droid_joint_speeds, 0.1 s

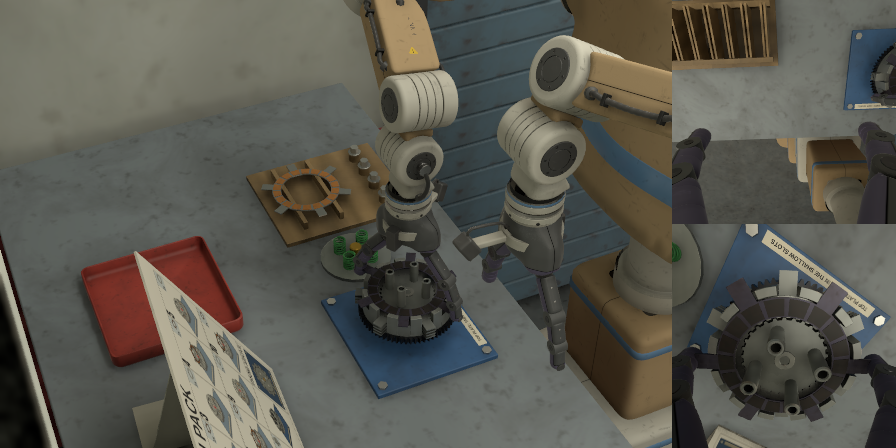R joints 101 1 -113 92 -67 9 61, 366 -78 77, -1 0 -100, -50 87 0, 126, tips 0 -79 143, 0 78 143. L joints 130 21 -110 112 -71 32 -90, 347 171 249, 0 0 -100, 0 -100 0, 126, tips 0 75 146, 0 -74 147. Torso joints 502. Base. Camera 862 920 1128, -28 -71 -64, -92 39 -3

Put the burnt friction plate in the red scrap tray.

[0.29, 0.07, 0.22, 0.12, -0.20, 0.26, 0.05, 0.01, 0.000, 0.017, 0.005, 0.000, -0.013, 0.010, 0.00, 0.00, 0.00, 0.00, 0.00, 0.00, 0.00, 0.00, 0.000, 0.000, 0.000, 0.000, 0.000, 0.000, 0.000, 0.000, 0.000, 0.00]
